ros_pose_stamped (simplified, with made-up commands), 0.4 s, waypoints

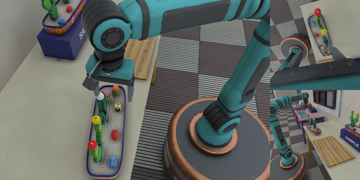R 503 289 1088, 0 1 -100, 100 -2 0, 85. Camera 375 655 1583, 11 -61 -78, -98 -18 0
pose: {position: {x: 0.5027, y: 0.2892, z: 1.0881}, orientation: {x: -0.715, y: -0.699, z: -0.004, w: 0.002}}
gripper: {position: 0.0852}

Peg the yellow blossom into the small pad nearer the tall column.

finished: true
